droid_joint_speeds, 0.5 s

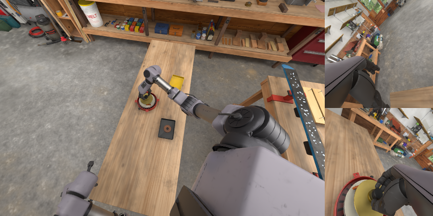R joints 26 22 76 55 -91 -70, 539 -342 96, 0 -1 -100, 36 93 -1, 27, tips 15 28 123, 23 70 125, 5 69 124, -11 40 65, -27 38 59. L joints 4 4 121 147 99 -150, 451 295 159, -10 21 -97, -69 -72 -9, 96, tips 15 12 123, 26 -105 124, 5 -106 125, -16 -106 122, -40 -102 103. Torso joints 621. Base. Camera 193 -50 831, 23 -34 -91, -83 -55 0

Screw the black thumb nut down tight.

[0.18, -0.05, -0.28, -0.03, -0.22, -0.45, 0.84, 0.002, 0.022, -0.006, -0.001, -0.017, -0.002, 0.000, -0.014, -0.003, 0.000, 0.000, -0.003, 0.000, 0.000, -0.002, 0.00, 0.00, 0.00, 0.00, 0.00, 0.00, 0.00, 0.000, 0.000, 0.000, 0.000, 0.000, 0.000, 0.000, 0.000, 0.000, 0.000, 0.000, 0.000, 0.000, 0.000, 0.000, 0.000, 0.000, 0.000, 0.000]
